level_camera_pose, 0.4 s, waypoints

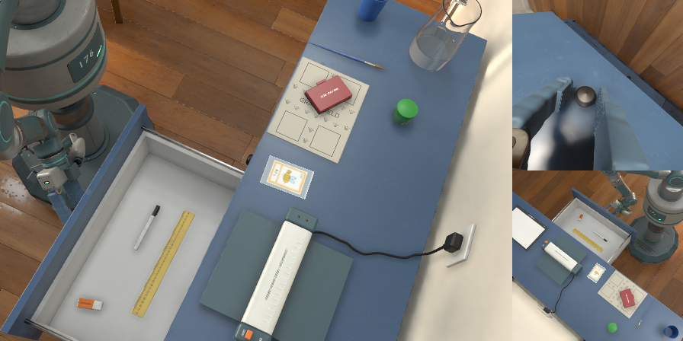R -304 1332 394, 37 65 -66, 32 58 75, 41. Camera 1996, 11 92 37, 99 -12 0
R424833348537565434532558575041

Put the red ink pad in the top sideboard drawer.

R423826354535568436531556577087
